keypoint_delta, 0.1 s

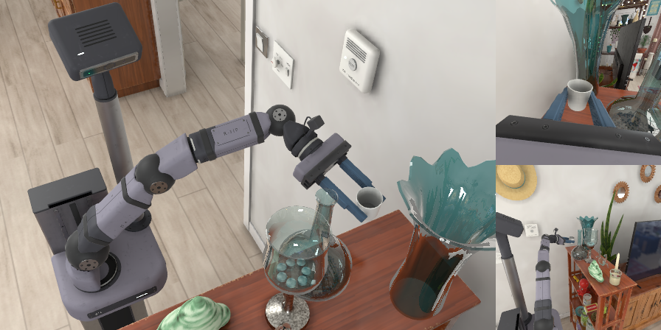R 266 823 666, 68 28 -68, -73 18 -66, 48. Camera 943, 1 72 69, 100 -1 0

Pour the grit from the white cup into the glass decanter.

R520545506484505481500487498
